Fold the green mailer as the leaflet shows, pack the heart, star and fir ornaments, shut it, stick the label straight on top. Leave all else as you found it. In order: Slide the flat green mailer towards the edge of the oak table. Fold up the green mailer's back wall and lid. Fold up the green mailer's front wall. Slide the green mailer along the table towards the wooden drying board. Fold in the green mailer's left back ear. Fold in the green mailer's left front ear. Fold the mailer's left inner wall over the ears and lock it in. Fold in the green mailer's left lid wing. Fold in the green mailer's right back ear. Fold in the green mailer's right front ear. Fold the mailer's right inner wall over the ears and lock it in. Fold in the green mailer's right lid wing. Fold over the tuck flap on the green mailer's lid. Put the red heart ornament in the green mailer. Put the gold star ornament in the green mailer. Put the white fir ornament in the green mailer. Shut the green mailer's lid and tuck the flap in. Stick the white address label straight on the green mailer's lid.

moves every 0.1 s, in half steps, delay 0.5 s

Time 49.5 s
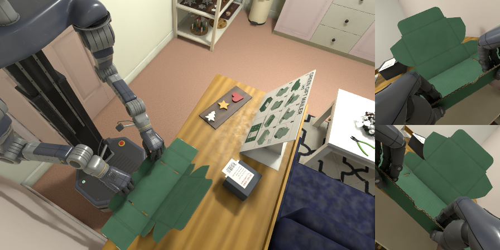C558 R447724323517598494590482461000t515540624i520554626m504552625r487549621l473549609e338692347 L467723353496593463426522564000t515462624i521448626m504449624r488450622l473450609e406689454

hold
L501500502501498502500
Lt501483493m501504498
hold
hold
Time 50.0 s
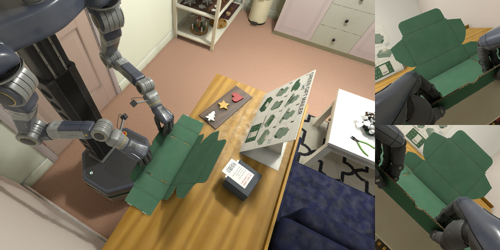C558 R459724350517598494594482470000t515540624i520554626m504552625r487549621l473549609e348691361 L476723381499592462420522556000t515462624i522448625m504449624r488451622l473450609e406690474

hold
hold
hold
Rt500512496i500491497m501497499r500499500 Lt501489496i499507497m500503498r500503499
Rt500503499i500498499m500499500r500499500 Lt500497499i500502499m500501499r500501500
